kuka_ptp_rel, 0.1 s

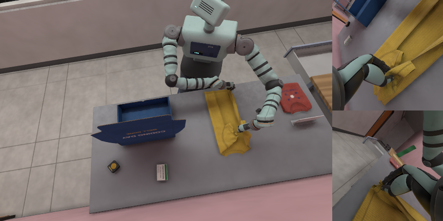R joints 84 6 -87 98 77 -31 8, 221 246 840, -11 29 -95, -34 89 31, 0, tips 14 35 103, 19 47 105, 4 48 105. L joints 50 59 -23 83 116 -112 -9, 534 353 882, -12 30 -94, -35 88 33, 1, tips 13 -34 102, 18 -48 104, 4 -48 104. Torso joints 206. Base. Camera 928 5 1889, -37 -15 -92, -26 96 -6

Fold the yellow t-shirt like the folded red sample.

R: PTP_REL {A1 -0.49, A2 0.51, A3 -0.19, A4 0.00, A5 0.43, A6 1.05, A7 -1.50}
L: PTP_REL {A1 0.97, A2 -0.91, A3 -1.42, A4 -0.28, A5 -1.05, A6 -0.39, A7 1.13}
L: GRIP(0.5)
